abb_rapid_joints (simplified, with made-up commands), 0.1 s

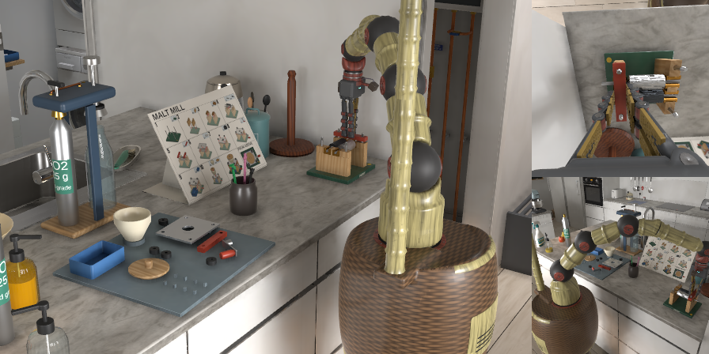R joints 47 41 17 55 0 67 -50, 547 -558 134, 0 1 -100, -4 100 1, 21. Torso joints 254. Base. Camera -794 1714 990, 56 -75 -36, -80 -60 0
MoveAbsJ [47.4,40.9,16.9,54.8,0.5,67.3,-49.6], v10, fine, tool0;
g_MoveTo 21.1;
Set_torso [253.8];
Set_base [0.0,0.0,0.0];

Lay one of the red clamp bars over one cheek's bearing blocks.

MoveAbsJ [47.5,41.2,17.1,54.8,0.5,66.9,-49.7], v30, fine, tool0;
g_MoveTo 12.6;
